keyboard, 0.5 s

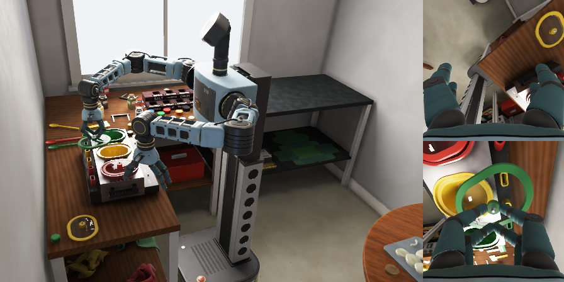R -474 815 1436, 1 100 0, -98 1 -19, 15, tips 19 -16 130, 19 15 130, -19 5 126, -19 -5 126. L -178 761 1045, 1 100 0, -95 0 32, 112, tips 19 76 126, 19 -75 126, -19 -75 126, -19 75 126. Base. Camera 1013, 3 49 87, 100 -6 0

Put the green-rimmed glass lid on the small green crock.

R> x15 B 7 25 -14.9
